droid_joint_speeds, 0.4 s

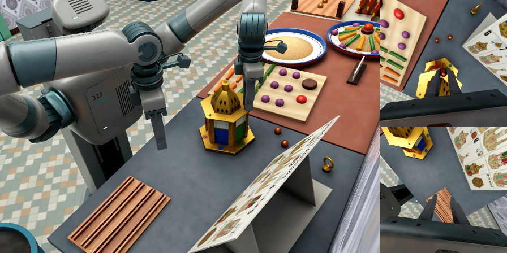R joints 145 26 -114 106 -42 83 12, 467 -96 240, 0 0 -100, 82 -58 0, 42. L joints 137 44 -118 112 -58 85 105, 508 239 150, 0 -1 -100, 72 -70 0, 22. Torso joints 487. Base. Camera 939 -449 794, -53 52 -67, 75 66 -8

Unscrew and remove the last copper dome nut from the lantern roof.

[0.00, 0.00, 0.00, 0.00, 0.00, 0.00, 0.00, 0.67, 0.05, -0.02, -0.07, 0.00, 0.02, -0.04, 0.29, 0.88, 0.001, 0.000, 0.000, 0.000]
